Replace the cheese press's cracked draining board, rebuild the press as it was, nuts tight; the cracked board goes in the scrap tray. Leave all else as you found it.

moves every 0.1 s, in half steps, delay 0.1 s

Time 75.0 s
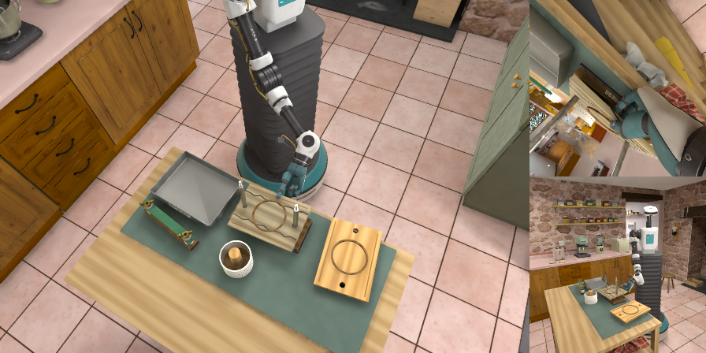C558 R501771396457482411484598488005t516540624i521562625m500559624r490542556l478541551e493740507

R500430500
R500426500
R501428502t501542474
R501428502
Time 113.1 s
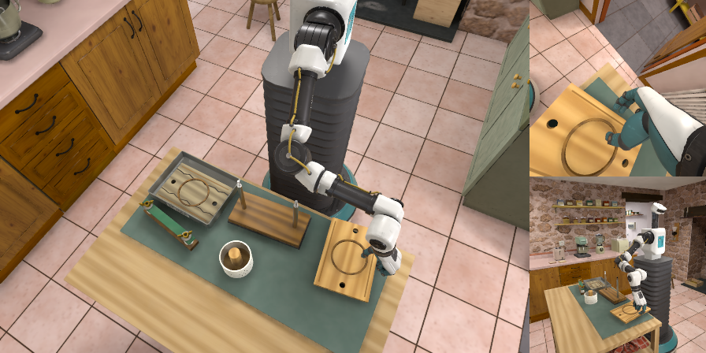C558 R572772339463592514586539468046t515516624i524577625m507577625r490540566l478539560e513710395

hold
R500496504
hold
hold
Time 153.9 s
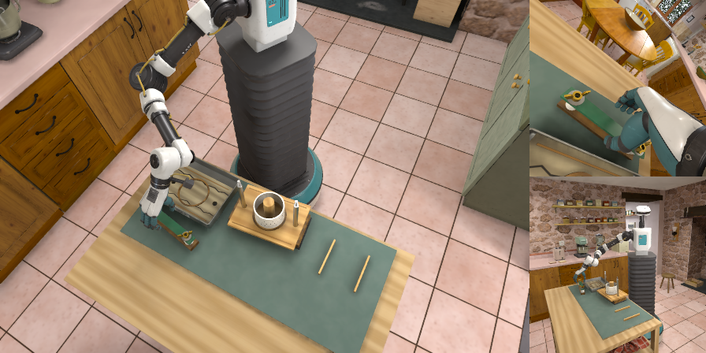C558 R405768376500600500447500415058t515510624i521584625m504584626r488584621l473583611e396708476

R501550502t500502500i500499500m500499500l499503498
R501556502t500511500i500494500m500496500l499501498
R501558502t500497500i500501500m500499500
R503552501i500501500
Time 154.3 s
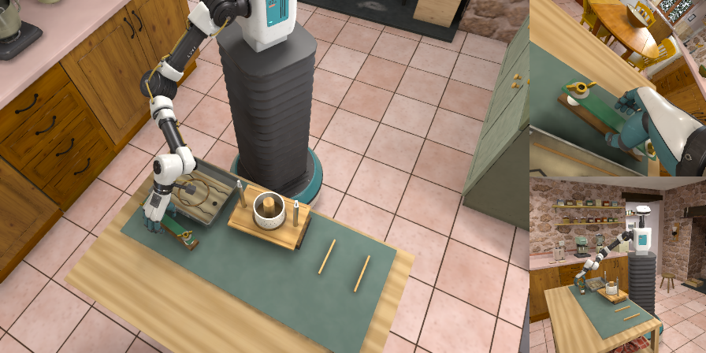C558 R405779376500600501447501415050t515516624i521581625m504581626r488583621l472585609e403718477

R503540501
R503530503
R501516502
R501504502
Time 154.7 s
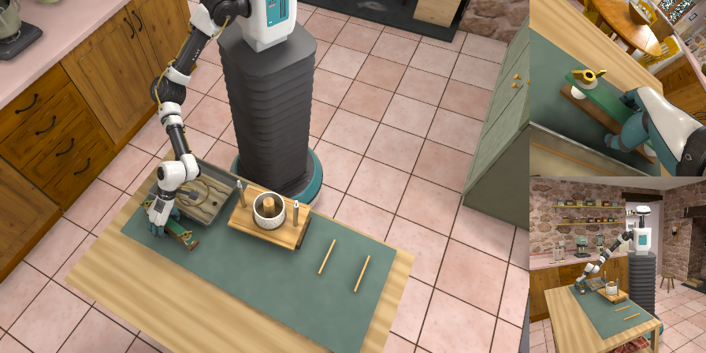C558 R405785376500600500447500415055t515512624i521582625m504582625r488583621l472585609e408723477

hold
hold
Rt500505500i500495500m500495500r500495500l500493500
hold
Rt500505500i500495500m500495500r500495500l500493500
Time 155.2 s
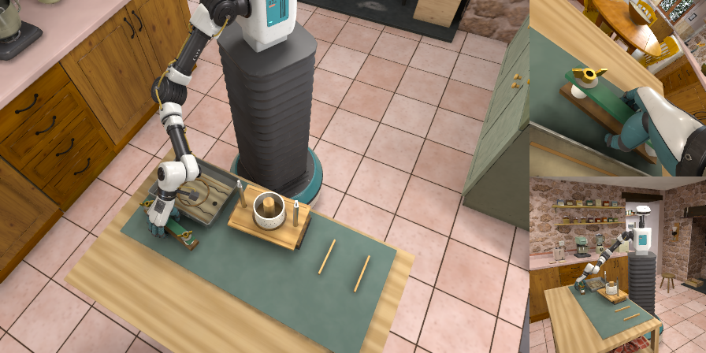C558 R405785376500600500447500415048t515515624i521578625m504578625r488579621l472579609e408723477

Rt500504500i500495500m500495500r500495500l500494500
Rt500504500i500495500m500495500r500495500l500494500
Ri500495500m500495500r500495500l500494500
Rt500499500i500495500m500495500r500495500l500494500
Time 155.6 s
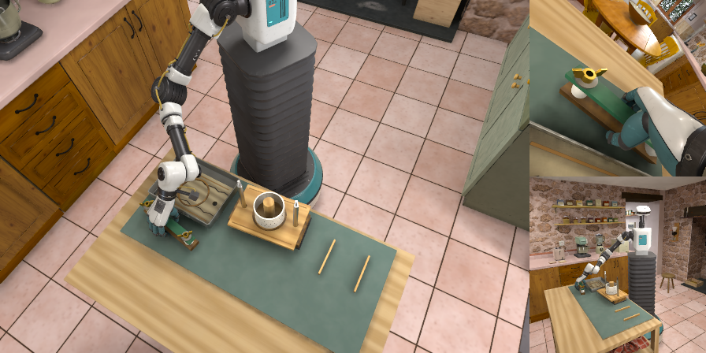C558 R405785376500600500447500415039t515518624i521573625m504573625r488573621l472572609e408723477

Ri500495500m500495500r500495500l500495500
Ri500500499m500495500r500495500l500495500
Rt500508499i500495499m500498499r500495500l500499500
Rt502527494i499487497m500494498
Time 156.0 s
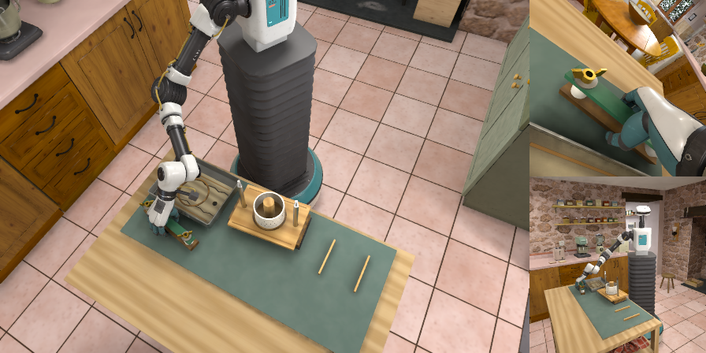C558 R405785376500600500447500415036t515518624i521571625m504569625r488567622l472566609e408723477

Rt504541486i499478494m500489496r500495498
Rt504544482i499476492m500487495r500493498
Rt504545481i499474491m501485494l500498500
Ri500473491
R501496502500500500500i500473491
Rm500485495
